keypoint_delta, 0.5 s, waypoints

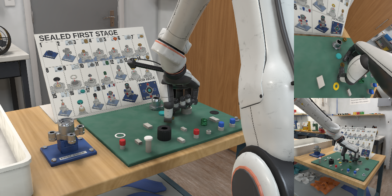R 79 397 957, 0 100 0, 29 0 96, 13, tips 24 42 155, 24 91 157, 9 61 105, -14 57 94, -30 56 84. Base. Camera 406, 0 32 95, 100 0 0

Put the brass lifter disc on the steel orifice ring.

R500502499503499508499499494t500505499i501495500m500500500r500500499l500501499 B500500500
